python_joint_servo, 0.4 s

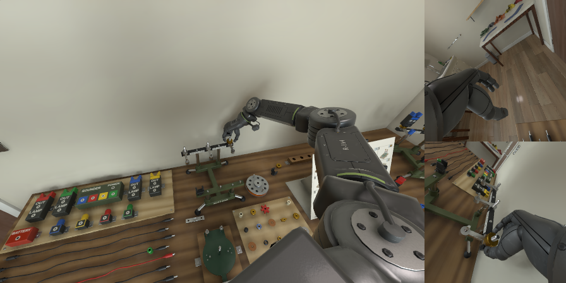R joints 79 60 -98 61 132 -56 -74, 567 -400 1021, 0 0 -100, 55 84 0, 20, tips 13 17 104, 13 61 106, 5 37 57, -8 33 50, -18 34 45. L joints 108 71 -125 61 66 -75 91, 469 685 1109, -1 0 -100, 8 -100 0, 44, tips 12 -11 105, 20 -67 105, 6 -68 105, -8 -34 55, -18 -33 50. Torso joints 865. Base. Head -30 43. Camera 125 -41 1540, 63 -37 -68, -51 -86 0
right.servo_j([1.383, 1.050, -1.719, 1.060, 2.300, -0.971, -1.290])
right.gripper.move(0.020)
right.move_thumb(0.013, 0.017, 0.104)
right.move_index(0.013, 0.061, 0.106)
right.move_middle(0.005, 0.037, 0.057)
right.move_ring(-0.008, 0.033, 0.050)
right.move_little(-0.018, 0.034, 0.045)
left.servo_j([1.879, 1.241, -2.181, 1.065, 1.148, -1.303, 1.583])
left.gripper.move(0.044)
left.move_thumb(0.012, -0.011, 0.105)
left.move_index(0.020, -0.067, 0.105)
left.move_middle(0.006, -0.068, 0.105)
left.move_ring(-0.008, -0.034, 0.055)
left.move_little(-0.018, -0.033, 0.050)
torso.move(0.865)
base.move(0.000, 0.000, 0.000)
head.move(-0.531, 0.752)

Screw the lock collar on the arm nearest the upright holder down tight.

right.servo_j([1.390, 1.054, -1.728, 1.073, 2.285, -0.956, -1.260])
right.gripper.move(0.012)
right.move_thumb(0.013, 0.022, 0.105)
right.move_index(0.013, 0.055, 0.106)
right.move_middle(0.005, 0.037, 0.062)
right.move_ring(-0.008, 0.033, 0.055)
right.move_little(-0.018, 0.033, 0.050)
head.move(-0.530, 0.752)
